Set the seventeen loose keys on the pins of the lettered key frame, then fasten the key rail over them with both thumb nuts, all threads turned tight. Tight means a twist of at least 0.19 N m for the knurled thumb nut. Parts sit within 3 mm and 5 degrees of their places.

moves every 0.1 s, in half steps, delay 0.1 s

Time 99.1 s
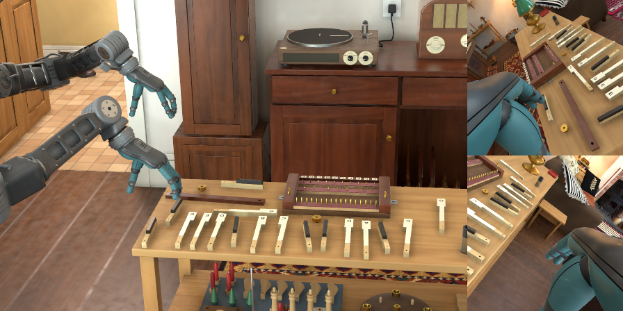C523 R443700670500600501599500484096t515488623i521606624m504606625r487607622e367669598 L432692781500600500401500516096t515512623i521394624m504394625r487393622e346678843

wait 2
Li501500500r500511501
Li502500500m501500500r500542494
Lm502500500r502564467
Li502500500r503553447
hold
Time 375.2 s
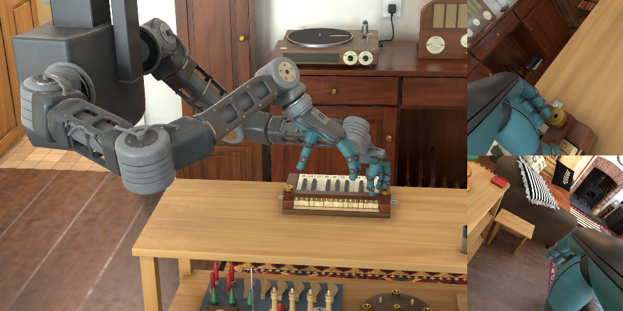C523 R542671627500600501594500466096t515488623i521606624m504606625r487607622e454639570 L589738739500600500438500421034t514477624i523425626m506430625r490460566e491692760

L528498466i501508499
L523500467i500510499
L525500467i499508499
L527500476i499502500m501509498
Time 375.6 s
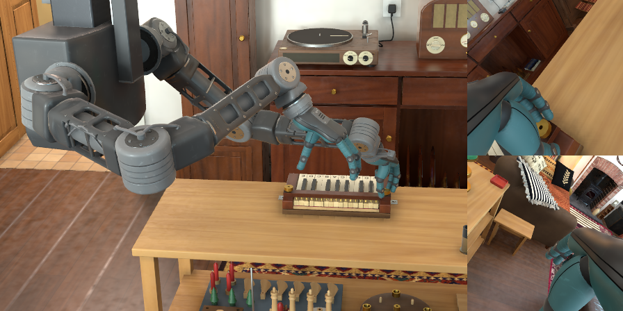C523 R542671627500600501594500466096t515488623i521606624m504606625r487607622e454639570 L595738734500600500438500422035t515477624i524432625m506422627r490460566e495689754

L529500514i500498500m500511497
L528500551i500497500m500505499e515482521
L507500560i500497500m500499500
L482500543
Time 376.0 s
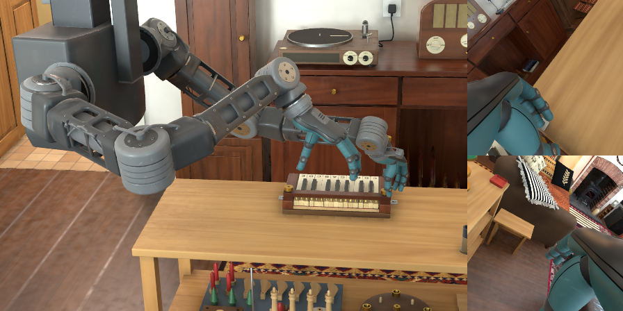C523 R542671627500600501594500466096t515488623i521606624m504606625r487607622e454639570 L600738738500600500438500422030t515477624i524431625m506432624r490460566e499686752

L464502527
L455504521
L444506501t492498499
L443510474t492496499
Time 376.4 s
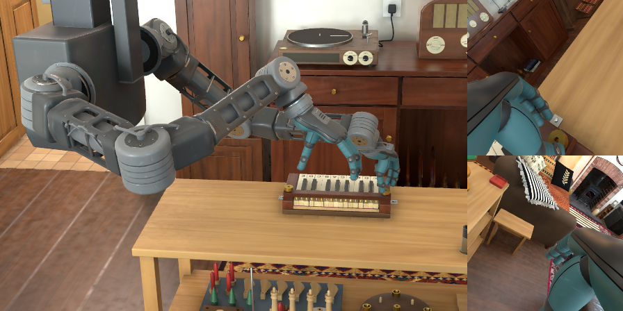C523 R542670626500600501594500466096t515488623i521606624m504606625r487607622e454639570 L594737743501600499438500422034t518479625i523430625m507430625r490460566e494689760

L472504459t497498500
L507500467t501500500
L527498476
L531496471i501505500
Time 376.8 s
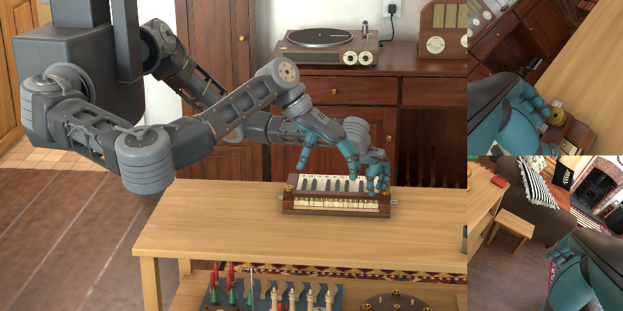C523 R542671627500600501594500466096t515488623i521606624m504606625r487607622e454639570 L589739739500600500438500421034t514476624i522424626m507430625r490460566e491692760

L528498466i501508499
L526500466i501510499m500501500
L525502467i500509499
L527502478i500502500m500509499
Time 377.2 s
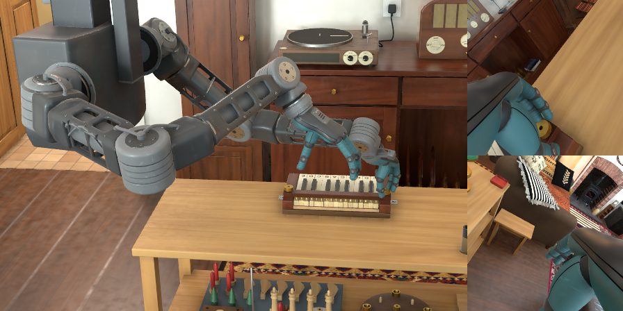C523 R542671627500600501594500466096t515488623i521606624m504606625r487607622e454639570 L595738734500600500438500422034t515476624i524431625m506423626r490460566e496689754

L529502514i500498500m500510498
L528500551m500505499
L507498558m500499500
L480500542i500499500
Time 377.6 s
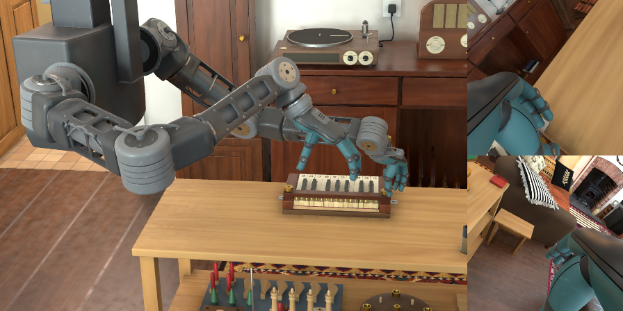C523 R542670627500600501594500466096t515488623i521606624m504606625r487607622e454639570 L600738738500600500438500422030t515476624i524431625m506432625r490460566e499686752

L464502527
L461504523t496501500m500500501
L473508499t495496500i499502500m500503500r500500499
L489512470t496491498i499504499m500505498r500500497e504500486
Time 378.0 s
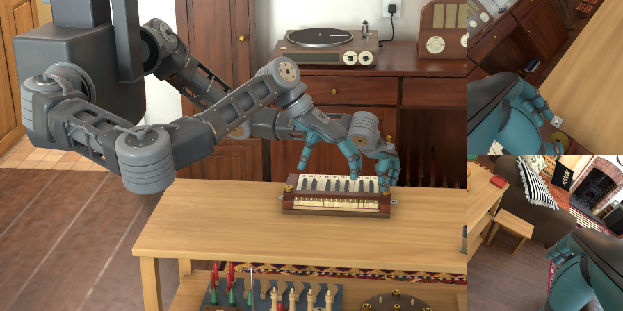C523 R542670626500600501594500466096t515488623i521606624m504606625r487607622e454639570 L595737743501600499438500422032t519477624i524430625m506430626r490460566e494689759

L497510466t497488498i499506499m500507498
Lt499506502i500499500m500498500r500500501
Lt501511503i501497501
Lt501515504
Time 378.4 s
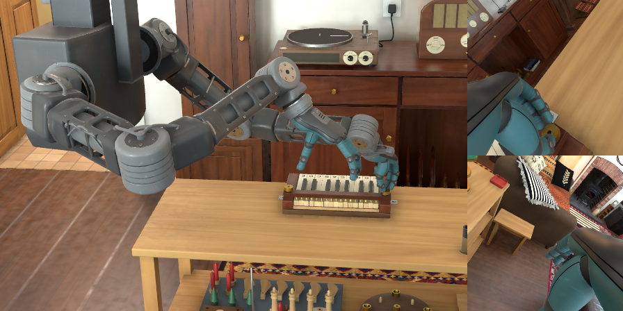C523 R542671627500600501594500466096t515488623i521606624m504606625r487607622e454639570 L594738739500600499438500422018t514467622i523433624m506434624r490460565e495689758

hold
L501500498t500501500
L502500499t500497499
hold
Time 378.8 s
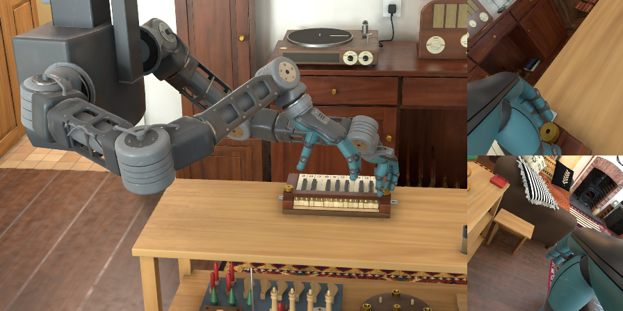C523 R542670627500600501594500466096t515488623i521606624m504606625r487607622e454639570 L594739739500600500438500422032t515478625i524431625m506431625r490460566e495689758

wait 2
Li500501500
L501502498t500492500i500508500m500507500
Lt501489498i499505499m500505499r500500499
L500502500500498500500t500497500i500504500m500503500r500501500
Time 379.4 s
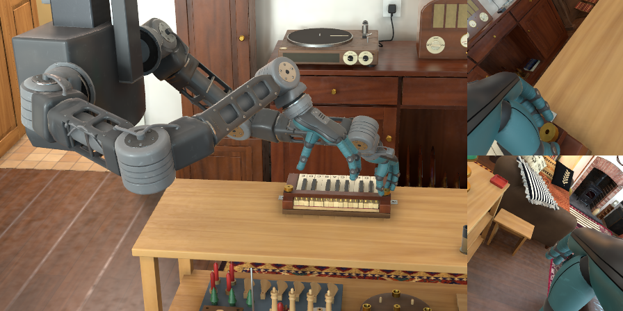C523 R542670627500600501594500466096t515488623i521606624m504606625r487607622e454639570 L595739738500600500438500422027t515474624i524433625m506432625r490460566e495689757

Lt500501500
Lt501484495i499510498m500509497r500500499
Lt504467486i497517494m499517493r500500497
Lt505459479i496522491m499522490
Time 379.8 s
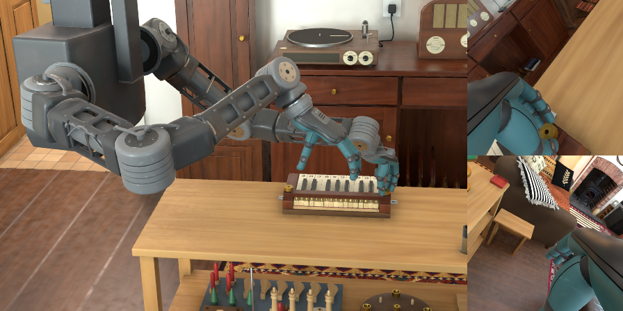C523 R542670627500600501594500466096t515488623i521606624m504606625r487607622e454639570 L595739739500600500438500421019t515470624i524437625m506434625r490460566e495689757

Lr500500497
Lm499522489r500500497
L500502500500502500500i498522490
L498502501500514500500r500500497
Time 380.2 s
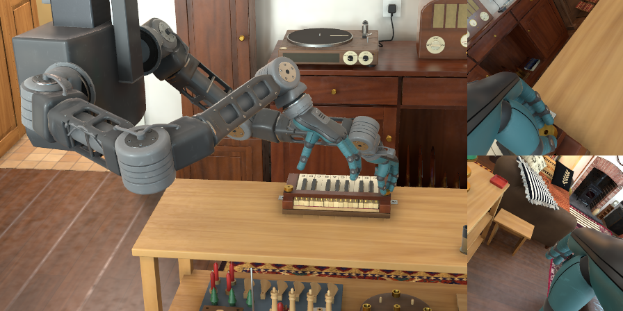C523 R542670626500600501594500466096t515488623i521606624m504606625r487607622e454639570 L595739738500600499438500421015t515467623i522438625m508435625r490460562e495689757

L495506503502524501500t505465481i498520492m498521490r500499497
L493510502502532501500t506468483i497514494m498519491
L493510502501532502500t505471485i497512495m497518492r500499498
L493510504499532502500t505474488i498510496m497516494r500499498
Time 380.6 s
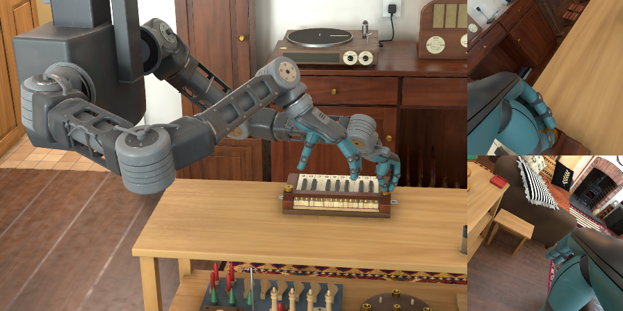C523 R542670626500600501594500466096t515488623i521606624m504606625r487607622e454639570 L595738738501600500427501431005t514462622i523445623m508437624r490459558e493690761

L493510504501534502500t504479491i499508497m498513495
L492512506501534502500t503482493i499506498m499511496r500499499
L494512507501534502500t502486495i499503499m499509497r500499499
L494512507499532502500t501489496i499502499m500507497
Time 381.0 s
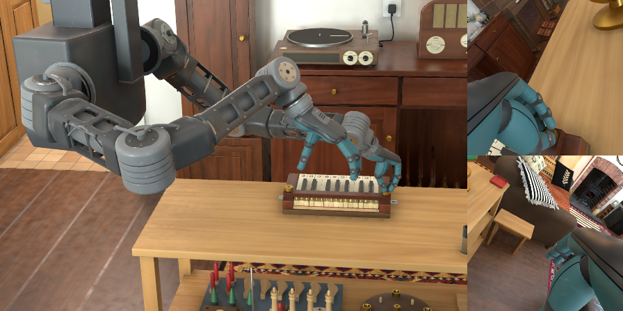C523 R542670626500600501594500466096t515488623i521606624m504606625r487607622e454639570 L595738738501600500413500450005t515462622i523446623m506438625r490458556e491690767

L494512507502530501500t501491497i500501500m500506498
L494512507502520501500t500492497
Lt500490496i499502499m500507497
Lt499489496
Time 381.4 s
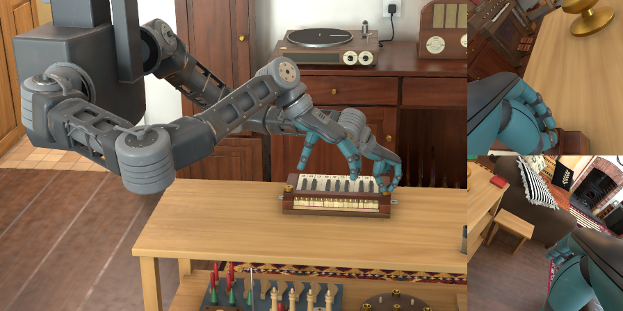C523 R542670626500600501594500466096t515488623i521606624m504606625r487607622e454639570 L595737738501600499405501468006t517463623i523445624m506438625r490457556e489689772

Lt499488496i499503499
Lt500486495i499504499m500508497
Lt499493497i500500499m500504497r500500502
L497510505t498505500i500491501m500497499r500502506
Lt497513501i501485501m500492500r500501507
L497510505t497516502i501485502m500491501r500500507
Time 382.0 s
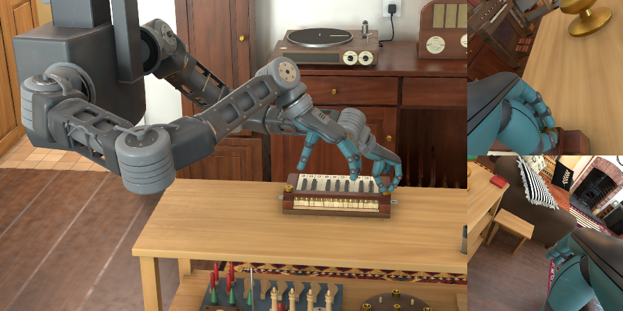C523 R542670626500600501594500466096t515488623i521606624m504606625r487607622e454639570 L595737738501600499405500468009t518463622i523441624m506437624r490459559e489689772

Lt496517503r500501505
Lt497514502
Lt499503500r500501502
Lt500498500
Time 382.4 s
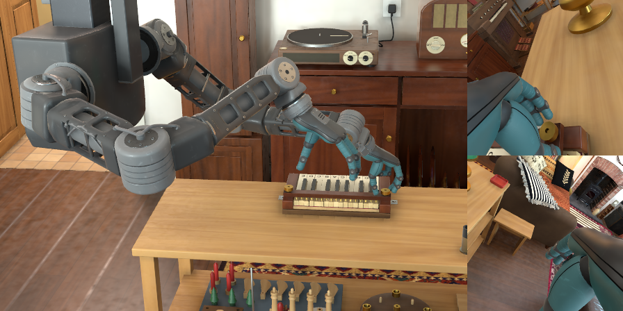C523 R542671627500600501594500466096t515488623i521606624m504606625r487607622e454639570 L594739739500600500405500468037t514481625i524429625m506429625r490460566e489690772

Lt501496500i500501500
hold
L500500500500498500500i499500500
L502498499500488500500t500499500i500501500m500501500
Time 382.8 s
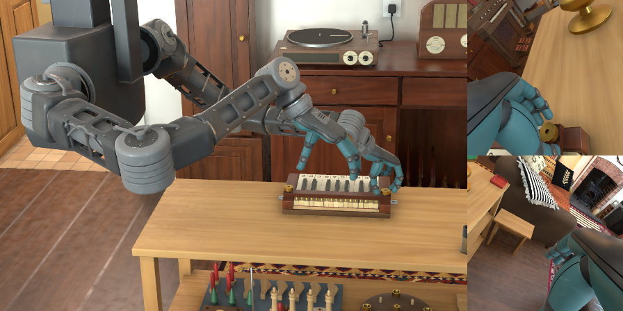C523 R542670627500600501594500466096t515488623i521606624m504606625r487607622e454639570 L594739739500600500405500468034t515478625i524429625m506429625r490460566e489690772

L502498499500474500500
L501498496500468500500
L501500498500468500500
L500500500500468500500
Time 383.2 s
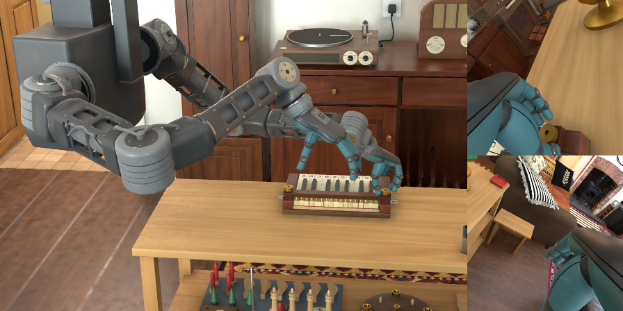C523 R542670626500600501594500466096t515488623i521606624m504606625r487607622e454639570 L595738738500600500412500452032t515477625i524430625m506430625r490460566e490690768

L500500500500468500500i500499500e515496475
L501498498500468500500
L502500501500468500500
L501500498500470500500
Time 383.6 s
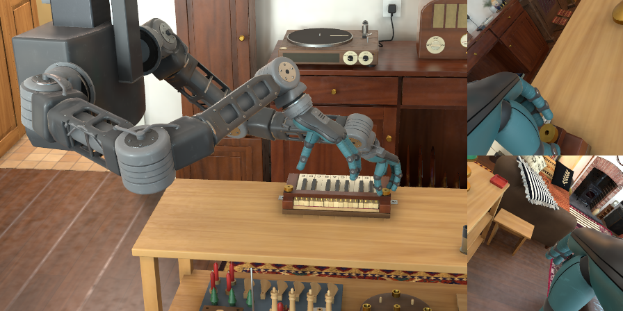C523 R542670627500600501594500466096t515488623i521606624m504606625r487607622e454639570 L595738739500600499426500433032t515477625i524429625m506430625r490460566e493690763

L501500498502472501500
L500500500502482501500
L500500500500492500500
hold
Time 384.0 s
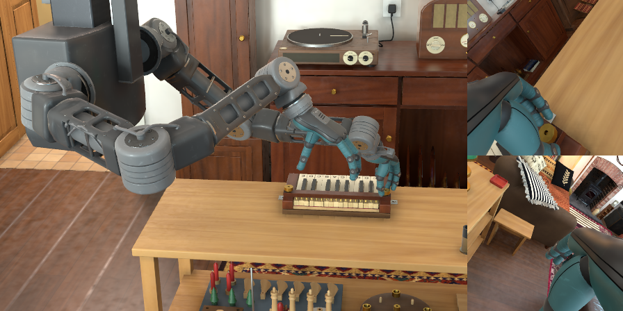C523 R542670626500600501594500466096t515488623i521606624m504606625r487607622e454639570 L595738738500600500437500422033t515477625i524429625m506430625r490460566e495689757

hold
L500502500t500493500i500505500m500506500
Lt500495499i500503500m500502500
L499502502500498500500t502481495i499508498m500508497r500500498
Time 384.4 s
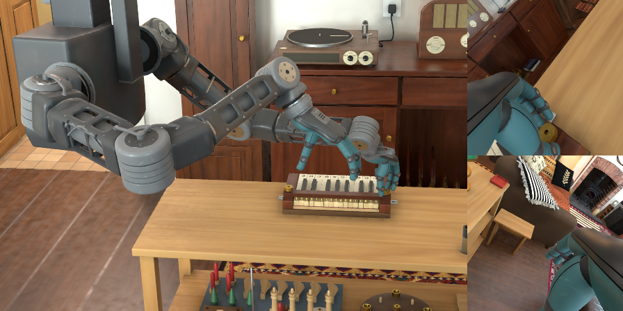C523 R542670626500600501594500466096t515488623i521606624m504606625r487607622e454639570 L595739738500600500438500422027t515474625i524431625m506432625r490460566e495689757

L500502500t500495500i500505500m500505500r500501500
Lt500503501i500503501m500504501r500501500
Lt500494499i500502500m500503499
Lt503475490i498509496m500510495r500499498
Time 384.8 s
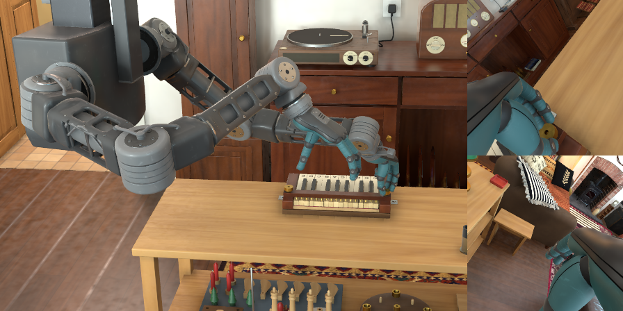C523 R542670627500600501594500466096t515488623i521606624m504606625r487607622e454639570 L595739739500600500439500421021t515472625i524436626m506435626r490460566e495689757

Lt504468487i498512495m500512494r500500497
Lt502476490i498509496m500510495
L500500500500502500500t502474489i498512496m499513494r500500497
L499500502500514500500t501475489r500500497
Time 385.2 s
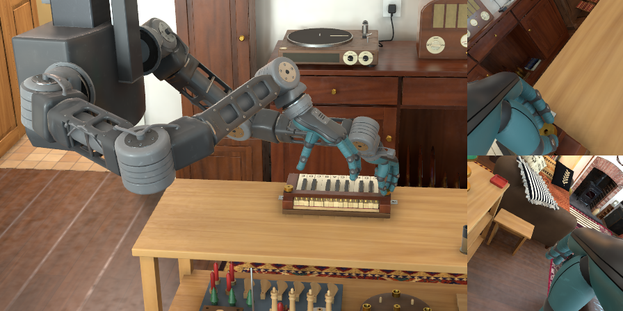C523 R542670626500600501594500466096t515488623i521606624m504606625r487607622e454639570 L595739738500600500438500421016t517467623i523437624m506435625r490460563e495689757

L499500502500526500500
L499500504500532500500t500476490r500500497
L499500504500532500500t499473487i498514495m500515493
L499500502502532501500t499469485i498516494m501517492r500499497
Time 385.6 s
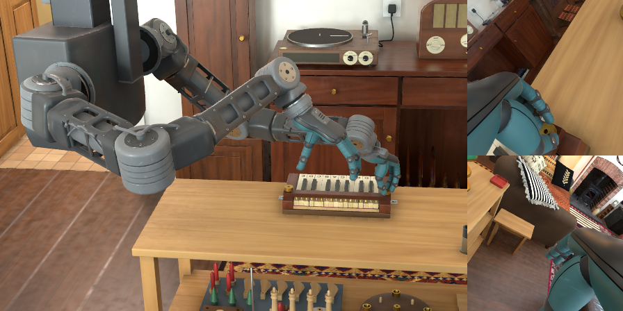C523 R542670626500600501594500466096t515488623i521606624m504606625r487607622e454639570 L595739738500600499426500433014t519465623i523437624m505435624r490460560e493690761

L499502502502534501500t499466482i498518493m501519490
L497506505500534500500t501470483i498513495m501518491
L497508505500534500500t501469482i498511495r500499499
L497508503500532500500
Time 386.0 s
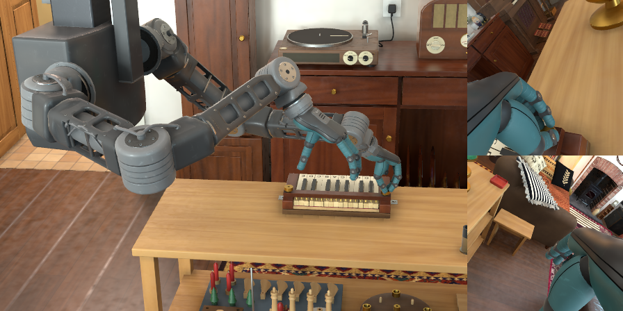C523 R542670626500600501594500466096t515488623i521606624m504606625r487607622e454639570 L595738738501600499412500452007t521462622i523443623m507437623r490459557e491690767

L495508503501530502500
L495508503501520502500m499516493r500499499
hold
hold
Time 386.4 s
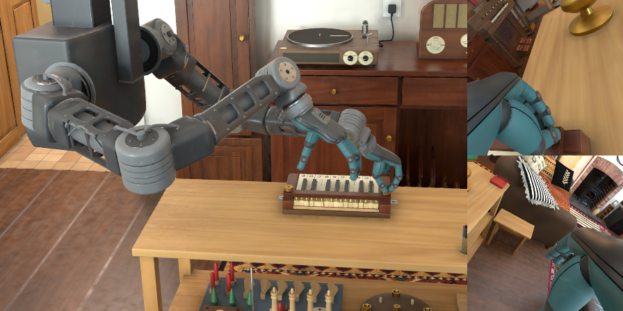C523 R542670626500600501594500466096t515488623i521606624m504606625r487607622e454639570 L595738738501600500405501468006t524461621i523443622m507438623r490458556e489690772

L495508505499514502500
L494508507499530502500
L494508507500538500500t497471484m498515494r500499500
L495508505502538501500
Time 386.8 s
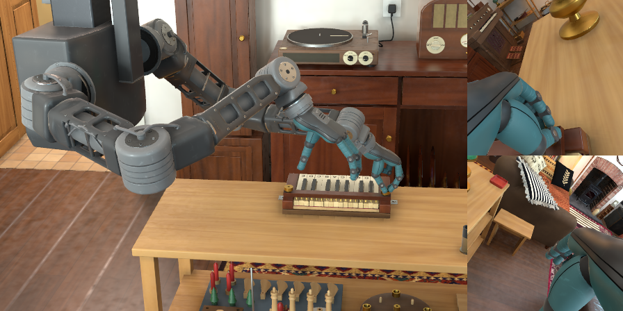C523 R542670626500600501594500466096t515488623i521606624m504606625r487607622e454639570 L595738739501600499402501481005t526461621i523443622m507438623r490458556e488689774

L495508505501538502500
L496508507501538502500t494476486i499509497m500513494
L494510507501538502500t493478487i499508497m501511494
L494510507501536502500t492481490i499507498m501510495
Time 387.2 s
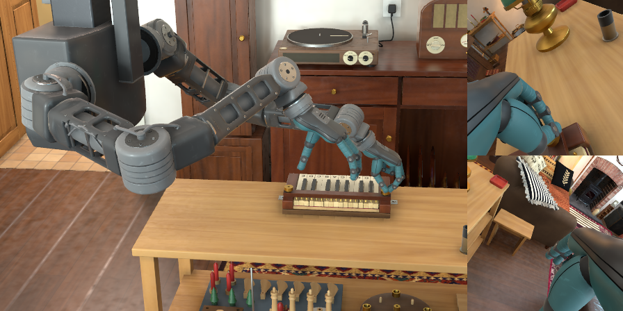C523 R542670626500600501594500466096t515488623i521606624m504606625r487607622e454639570 L595738739501600499400501508000t529456619i523444622m504441623r490457556e488686779

L494510507501524502500t491483491i499506498m501509495
Lt491485492m501508496e501490511
Lt490486493i499505499
hold
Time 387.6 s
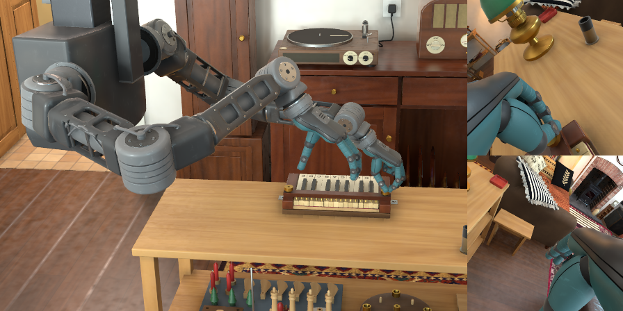C523 R542670626500600501594500466096t515488623i521606624m504606625r487607622e454639570 L596738739502600499402502522000t530454619i522444622m505441623r490457556e489684782

Lt493488494m500507496
L492508506t491495498i500499500m500503498r500501502
Lt488510503i501492502m501495501r500503506
Lt486522505i502486503m501489502r500501507
Lt486526507i502485504m501489503r500501506
Lt487526505i501491502m500490502r500501505
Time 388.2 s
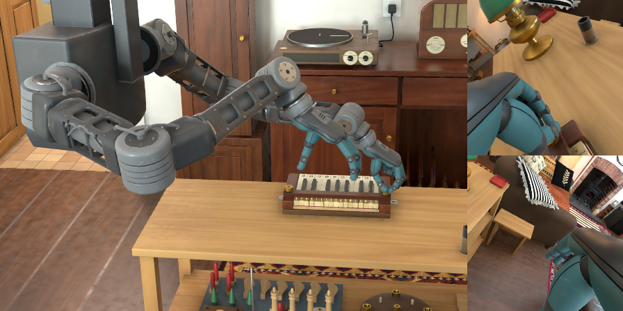C523 R542670626500600501594500466096t515488623i521606624m504606625r487607622e454639570 L595738738501600499402501522006t527458620i523437624m506436623r490459561e489684782

Lt488519502i500497501m500496501
Lt497504500m500499500
L501498498t501496500m500502500
hold
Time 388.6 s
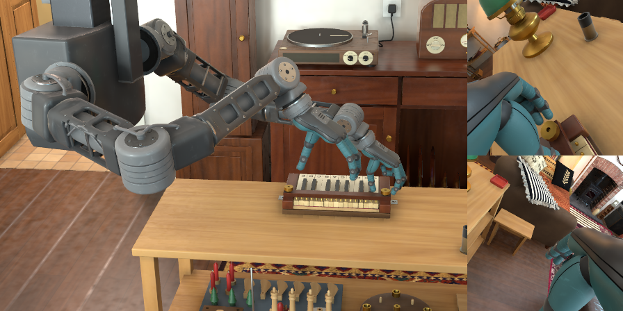C523 R542670627500600501594500466096t515488623i521606624m504606625r487607622e454639570 L594739740500600500402500522041t512484625i524429626m506428625r490460566e488684783

Lt502495500m500501500
hold
hold
L489498524i500501500
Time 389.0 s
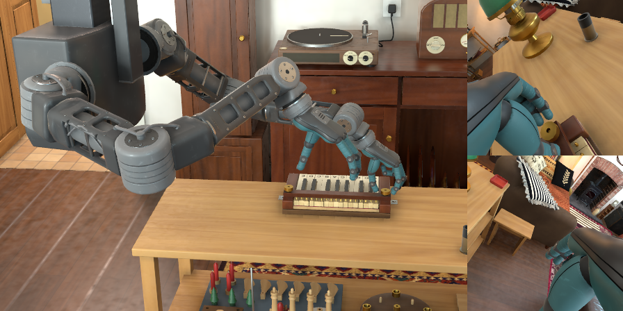C523 R542670626500600501594500466096t515488623i521606624m504606625r487607622e454639570 L594738740500600500402500522033t515477625i524429626m506429625r490460566e488684783

L480498544500498500500
L478500527500494500500
L483504493499492502500i499505499
L488504466499492502500i499506499
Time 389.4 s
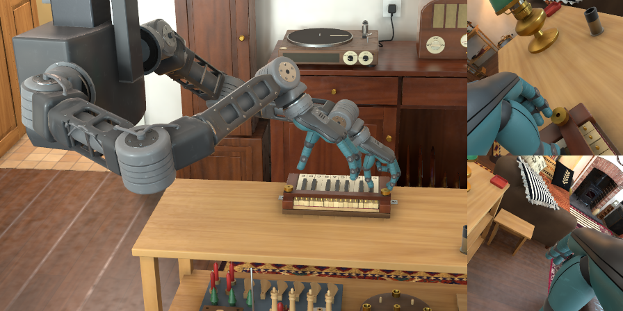C523 R542670627500600501594500466096t515488623i521606624m504606625r487607622e454639570 L592738745501600500402501519035t515477625i524424626m506429625r490460566e485683787

L491504458499492502500i500509498
L487506455499492502500i501509498
L486510459499492502500i501507499
L487510457499492502500m500503499
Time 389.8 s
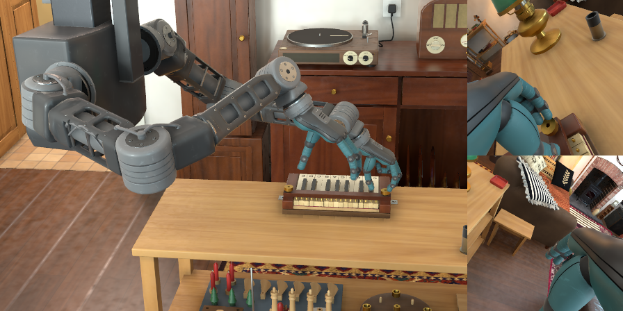C523 R542670627500600501594500466096t515488623i521606624m504606625r487607622e454639570 L591737739501600500401501512034t515477625i523429625m506425626r490460566e486685784

L495510457499492502500i500502500m501506499
L526512474499492504500i500497501m501508499
L556506501499490502500i500496501
L555494527500490500500m500501500
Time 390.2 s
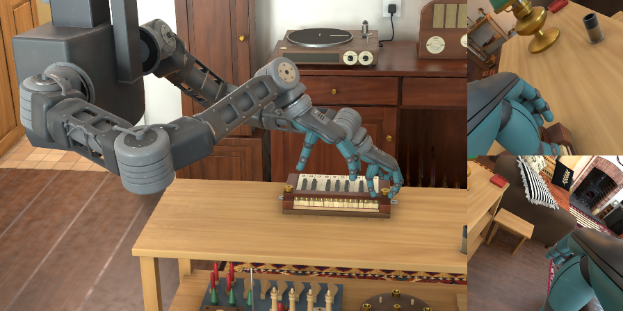C523 R542671626500600501594500466096t515488623i521606624m504606625r487607622e454639570 L594739733500600500400500506030t515477625i524432625m506431625r490460566e488687778

L526498540500490500500m500498500
L500502546500490500500
L488504551501490498500
L462504548502490499500t490498499
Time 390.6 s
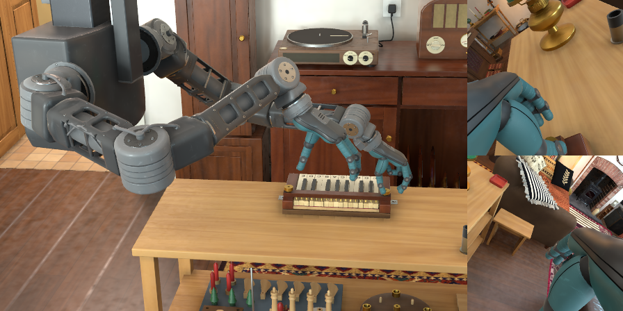C523 R542670626500600501594500466096t515488623i521606624m504606625r487607622e454639570 L599737739500600498400500498033t525478625i524430626m506430625r490460566e491685776

L437510535504490501500t488498499
L446510500502492501500
L478502473500492500500t499500500
L502498461498492499500t502501500
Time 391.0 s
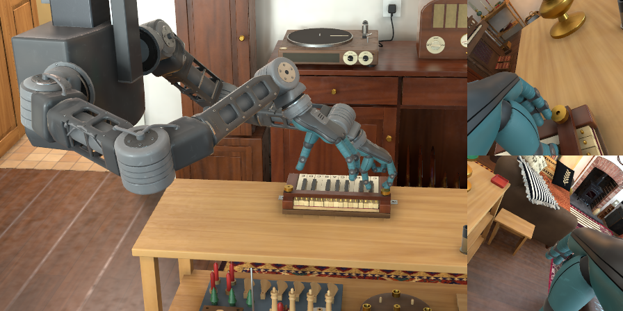C523 R542671627500600501594500466096t515488623i521606624m504606625r487607622e454639570 L590738745500600500400500491032t513476624i523427626m506430625r490460566e484687783

L504498454498492499500
L502500445498492501500i502503499
L498508446499492502500
L498510452498494501500i502503500
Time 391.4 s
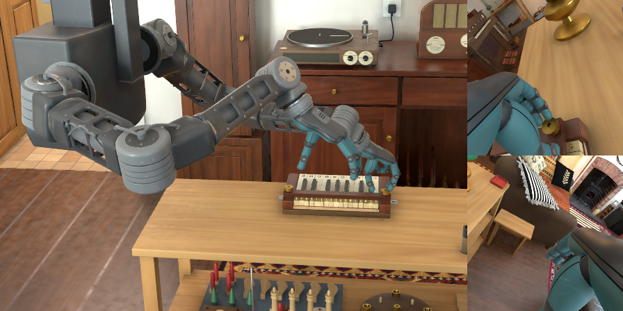C523 R542670627500600501594500466096t515488623i521606624m504606625r487607622e454639570 L592737739501600501401501483034t515477624i523429625m505427626r490460566e486689778

L505510460499494502500i501501500m501505499
L529510485499492504500i500499500
L554502516499490502500m501505499
L547496540498490499500m500501500
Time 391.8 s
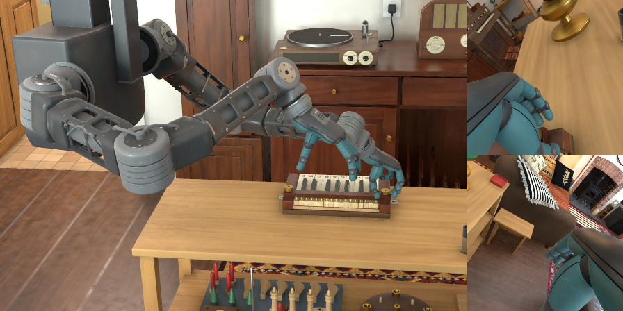C523 R542671626500600501594500466096t515488623i521606624m504606625r487607622e454639570 L595739733500600500403500477031t515477624i524430625m506430625r490460566e489690771

L515498545501492498500m500499500
L488502546500490500500e487496532
L475504547502490501500t496498500
L454506533502490501500t492498500
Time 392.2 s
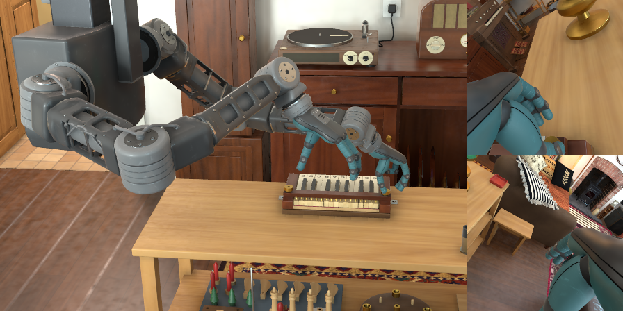C523 R542670626500600501594500466096t515488623i521606624m504606625r487607622e454639570 L598737740500600498404500471033t523478624i524430625m506430625r490460566e492687771

L433510511502492501500t490498500
L449506482500492500500t496499500
L486500469500490500500t501500500
L510498463500490500500i500504500m500500501
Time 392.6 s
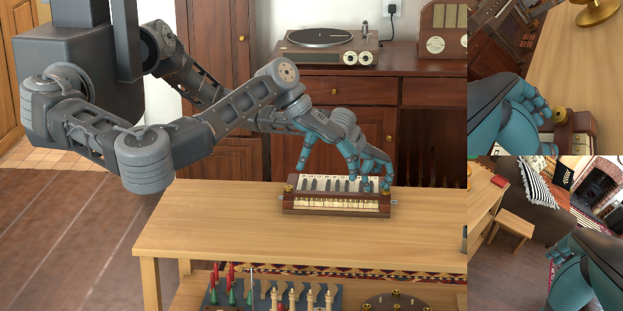C523 R542671627500600501594500466096t515488623i521606624m504606625r487607622e454639570 L589738743501600500407500464033t513476624i523425626m506430625r490460566e485690777

L513500458500492500500i501505500
L510506455499492502500i501506500
L508510461499492502500
L511508458498492501500m501503499
